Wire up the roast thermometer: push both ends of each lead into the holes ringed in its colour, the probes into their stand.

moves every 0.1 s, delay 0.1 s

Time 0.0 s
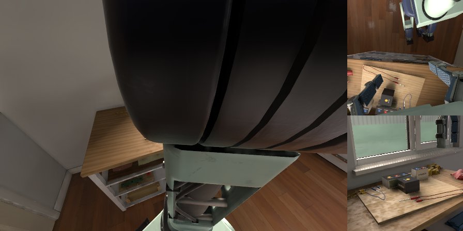C538 R514576353500600499423500436138e506501266

hold
B504499495
B513498482
B524496465
B535493450
B542491440
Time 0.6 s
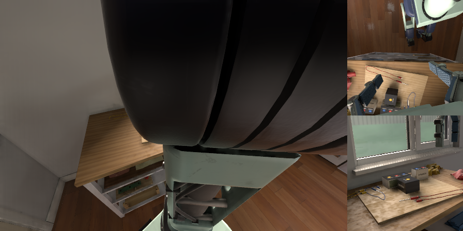C538 R514576353500600499423500436138e506501266

B545490436
B545490435
B540492442
B533494452
B523496467
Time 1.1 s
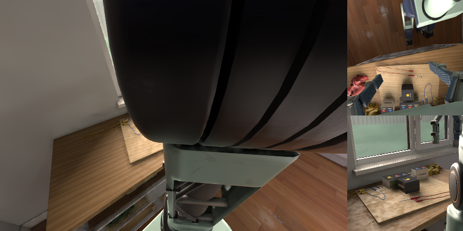C538 R514576353500600499423499436138e506501265

B510498485
hold
hold
hold
hold
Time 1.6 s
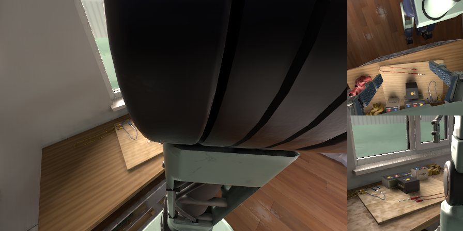C538 R514576353500600499423500436138e506501266

hold
R498508504498505501460
R495516508496510501460
R495519511494514501460
R495518510493515502460
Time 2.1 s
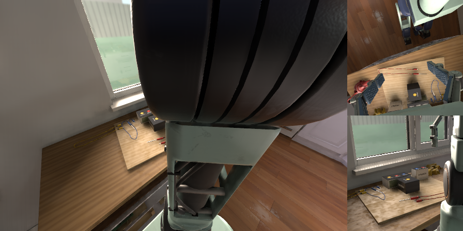C538 R512582355499600494416496447119e506501273

R495518509493516502460
R495518510493517502460
R494518510493517502460
R495518510493516502460
R494519510493516502465
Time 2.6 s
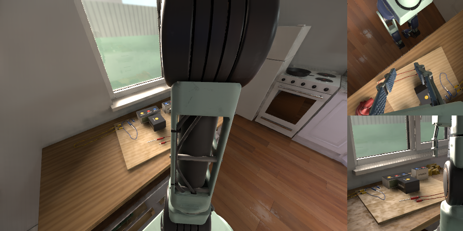C538 R509592361491598481404487477047e507503289

R494518510493516502500
R494518510493517502500
R495518510493517502500
R495518510494516502500
R494518510494516502500
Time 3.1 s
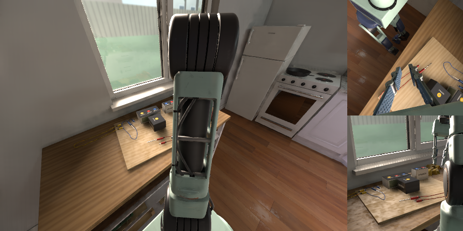C538 R506602366480594472402483510026e509507303

R494518510493517502500
R495518510493517502500
R495518511494516502500
R494517511494517502500
R494517510493517502500
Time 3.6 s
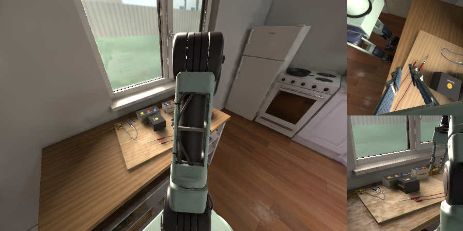C538 R503612372468589468411483542026e510513315

R495517510493516502500
R494518511493516502500
R494518511493516502500
R494517511494517502500
R494517511494517502500
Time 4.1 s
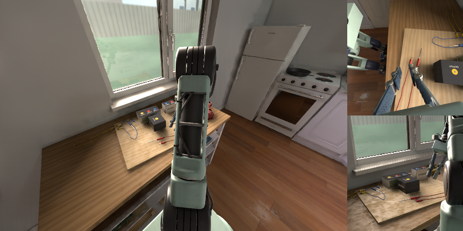C538 R500621378455583469429488570026e512520325

R494517511493516502500
R494517512493517502500
R494517512493517502500
R494516511494516502500
R494516512495514502500
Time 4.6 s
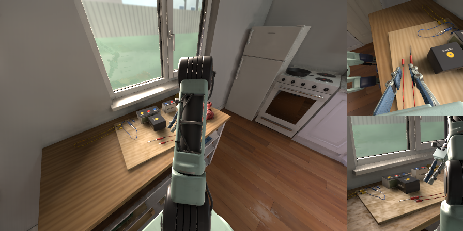C538 R496631384443578474455497589026e514527333

R494514511495512502500
R496509507497507501500
hold
hold
hold
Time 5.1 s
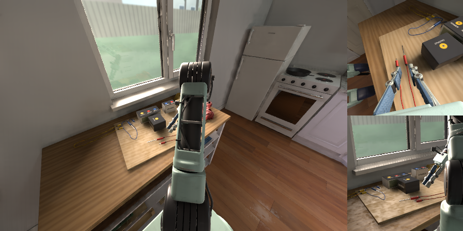C538 R495634387439575477465500594026e515530336

R488501497
R476504492
R467509489
R465515488500501500500
R472522490
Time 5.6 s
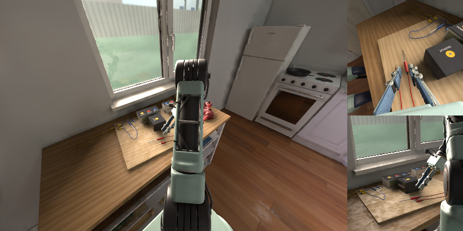C538 R482639383438575477465500594026e510528334

R483526494
R493524498
R497517500
R500508500
hold
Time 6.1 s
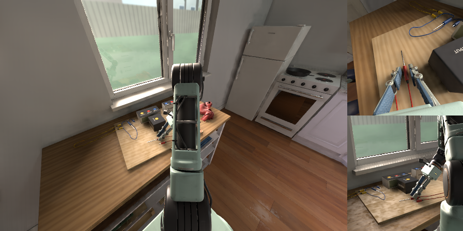C538 R477649382438575477465500594026e509532338

R501500500
hold
hold
R502501501
R504501501
R506502502
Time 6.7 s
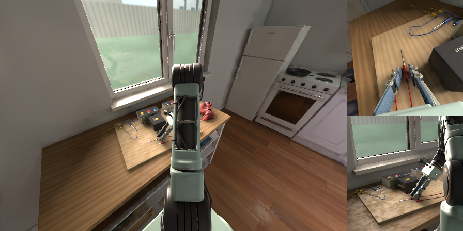C538 R478649382438575477466500594026e509532338

R506502502
R505502502
R503503501
R500500500
hold
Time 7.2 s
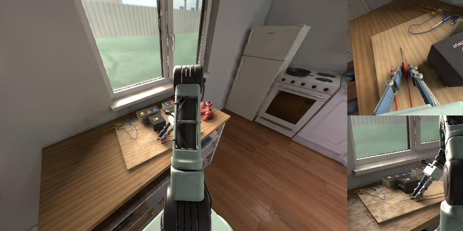C538 R480650383438575477466500594026e510533339

R500500499
hold
R500500500
hold
R501500500500500500474
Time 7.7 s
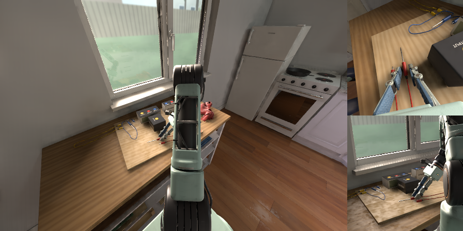C538 R480649383438575477466500594026e510533339

R501501500
R501502500
hold
hold
hold
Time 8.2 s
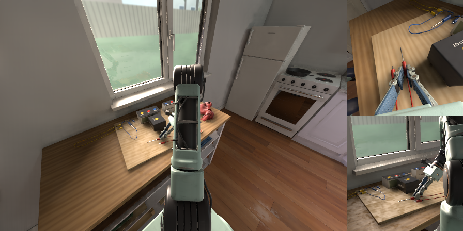C538 R480650383438575477466500594011e510533339

hold
R500491501504498496500
R501479503508496493500
R501469507511494490500
R502466511512492489500
R503465517512491488500
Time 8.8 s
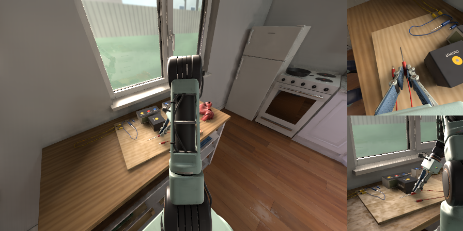C538 R481638386451586485457491590011e505522329

R503467520512492488500
R503470523513493489500
R504472525513492489500
R505474527513492489500
R505475530513493489500
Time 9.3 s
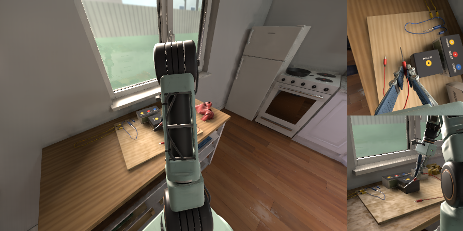C538 R483622399472596501441482579011e499516319

R505476531513493489500
R505477533513492488500
R505480533513492488500
R505481533513493489500
R506482534514492489500
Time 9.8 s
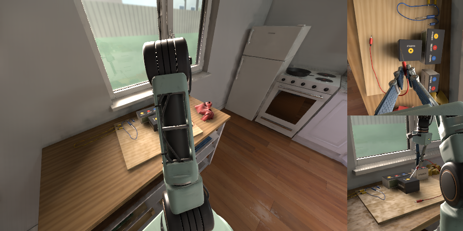C538 R487610416492597521426480564011e494515317

R506483535514492489500
R506485536514493489500
R506486537514493488500
R506488537513492488500
R506488537513492489500
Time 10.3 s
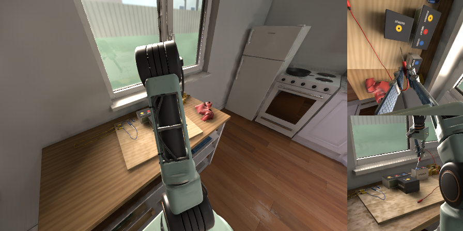C538 R490601436507589544413483547011e490518320

R507491538514492489500
R507492538514492488500
R507495539514493488500
R507499538514493489500
R507506535512493490500
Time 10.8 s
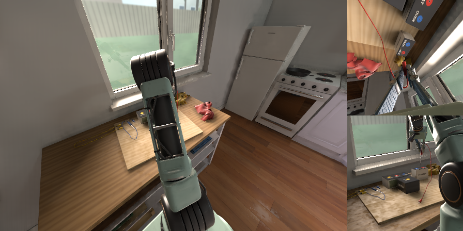C538 R494598457517573566405494531011e485524326

R506512530510494492500
R504515519506497496500
R503515509
R502509502
hold
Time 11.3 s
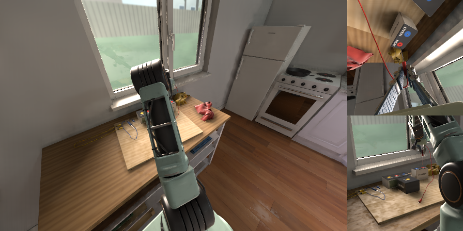C538 R496604466518565573403498525011e482530332

R500501499
hold
hold
hold
hold
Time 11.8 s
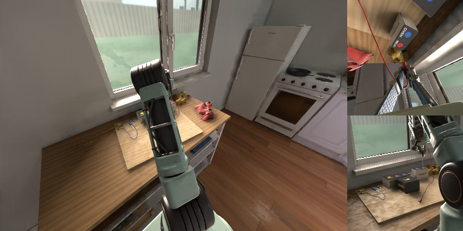C538 R496604466518566573403498525011e482530332

hold
hold
R500501503
R500503506
R500509505
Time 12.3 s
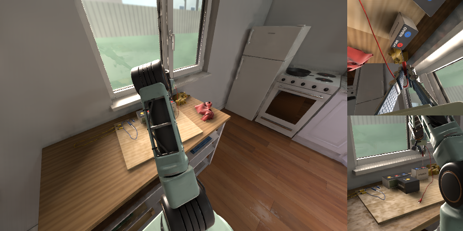C538 R496605468518566573403498526011e482531333

R500513501
R500512500
R500508500
R500508500
R500508500
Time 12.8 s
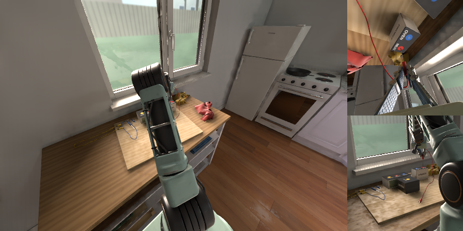C538 R496610468518566573403498525011e481533334

R500506500
hold
hold
hold
R500511500
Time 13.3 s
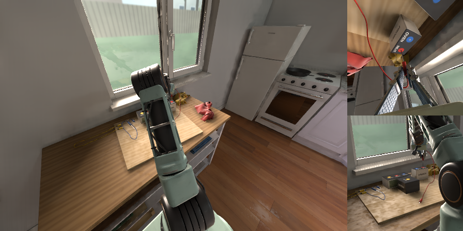C538 R496612468518566573403498525011e481533335

R500523499
R500530499
R501533500
R501533499
R502532501
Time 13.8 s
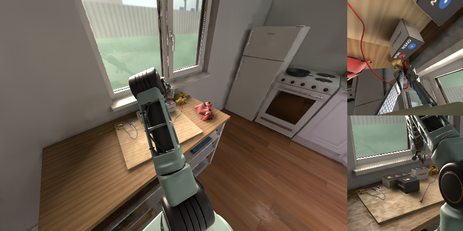C538 R496622468518564575403498525012e477538338

R502523499497501500500
R502518499496501500500
R502515499
hold
hold
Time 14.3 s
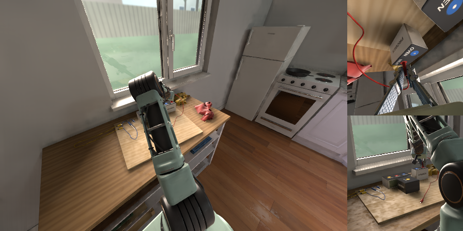C537 R496625469518565574403499525012e477540339

R502507500498500501500
R502500500499500501500
R502498500
hold
hold
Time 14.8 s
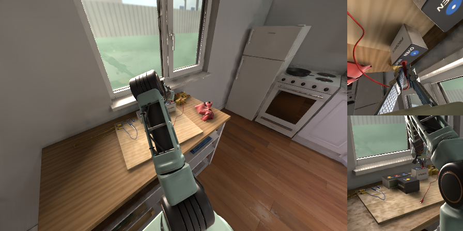C538 R496625468518566573403498525012e478539338

R501499500500500500514
hold
R501500500
hold
hold
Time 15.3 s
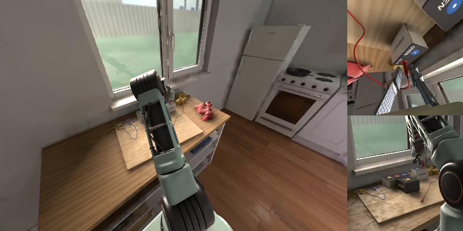C538 R496625468518566573403498525026e478539338

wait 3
R498493492
R497486484499500500500
R496483477495501502500
R497487474490502504510
R497490473486502505500
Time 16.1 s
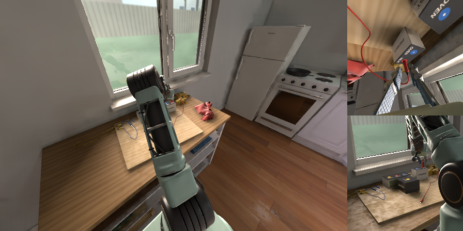C538 R495620460517569570404497526026e481530332

R496492472484502506500
R496494471482502506500
R497496469482501506500
R497498468482501507500
R497500468482502507500
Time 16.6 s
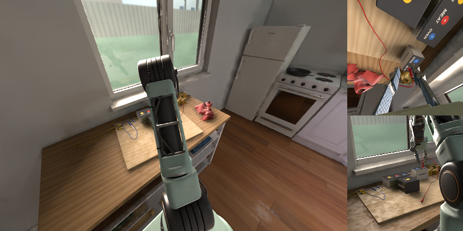C538 R493617444511588546405496531036e490525329

R497502469482502507500
R497504470482502507500
R497505469482502507500
R497506469482502507500
R498506470482502507500
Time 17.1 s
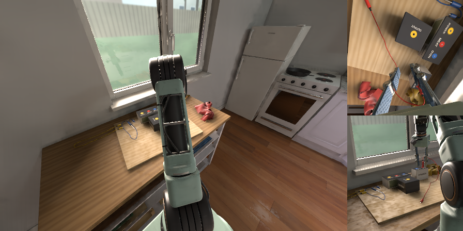C538 R491618427500599515407494536036e495526332

R498507470482501507500
R498509470482501506500
R498510470482502506500
R499511471482502507500
R499511471482502507500
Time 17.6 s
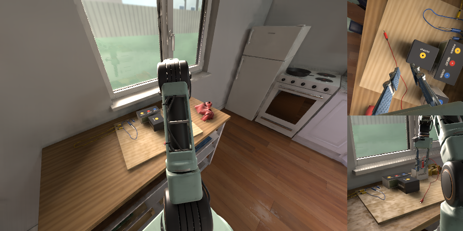C538 R489622411488598484409495541036e500532338

R499512472482502507500
R498513472482502506500
R498515474482502506500
R499517476483502507500
R499518482485502506500
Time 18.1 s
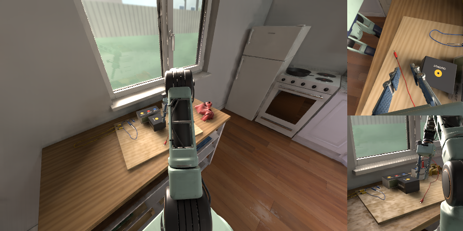C538 R488629396475585454411498546036e505542346

R499516487488501505500
R499510493493500503500
hold
hold
hold
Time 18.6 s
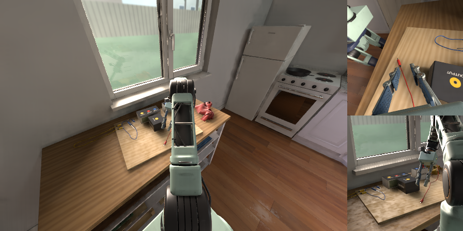C538 R488635391469576442412500547036e506548350

R500502489500497499490
R499505476500494499500
R498508470500493500500
R498513472500493500500
R499521479500492500500
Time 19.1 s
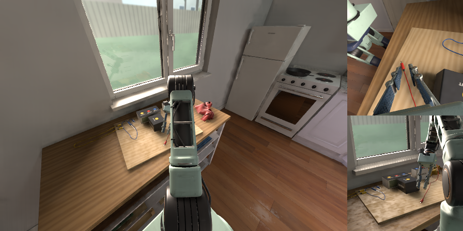C538 R487637381474576440408500540026e504541346

R499526485500493500500
R499523492500496500500
R500516498
R500509500
R500503500500500499500
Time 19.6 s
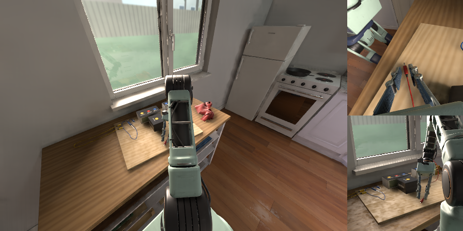C538 R487648375479576438405500532026e502544347

hold
hold
hold
R500502500500499501500
R500504500
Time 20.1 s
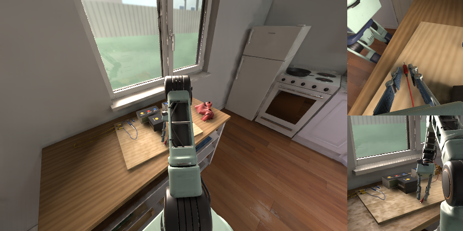C538 R487649375480576438405500531026e502544347

R500505500
R500500500
hold
hold
hold
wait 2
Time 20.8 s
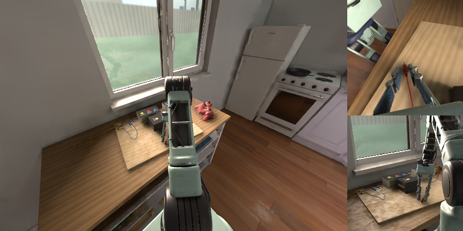C538 R487649375480576438405500531026e502545348

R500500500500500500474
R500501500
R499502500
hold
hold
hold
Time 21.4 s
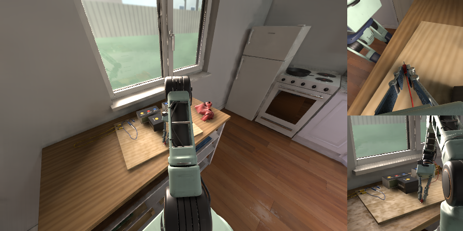C538 R487650375480576438405500531012e502545348

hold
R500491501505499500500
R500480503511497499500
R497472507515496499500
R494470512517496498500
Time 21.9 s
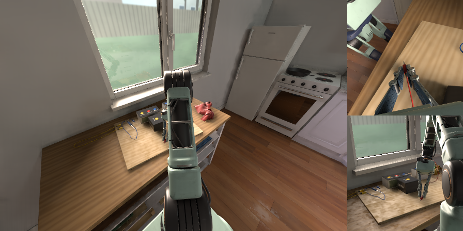C538 R486642377482584449404497528012e501534340

R491472517517495498500
R488475520518495499500
R485479522518495499500
R484480523518496499500
R483482524518496499500
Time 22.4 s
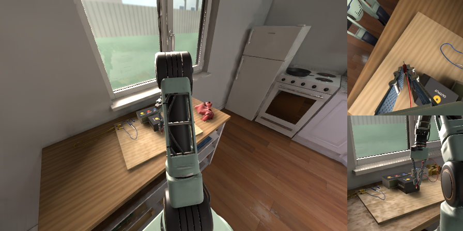C538 R480629388488597478402492517012e497521326

R483483526519495498500
R482486526519495498500
R482487526519496499500
R482487527519496499500
R482489527518495499500
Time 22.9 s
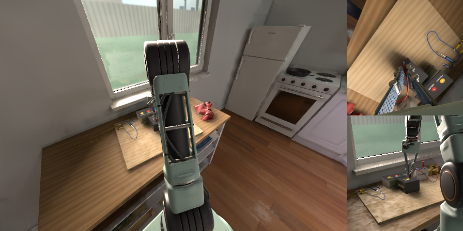C538 R470622403492599512400491505011e494515316

R480490529519495499500
R481492529519496499500
R482493529519496499500
R482494529519495499500
R481495530519495498500
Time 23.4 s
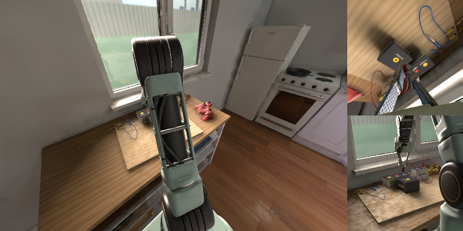C538 R460617418492589544400494493011e489514313

R481497530519496498500
R482500530519496499500
R484504529519495499500
R485510528517496499500
R486515526513497499500
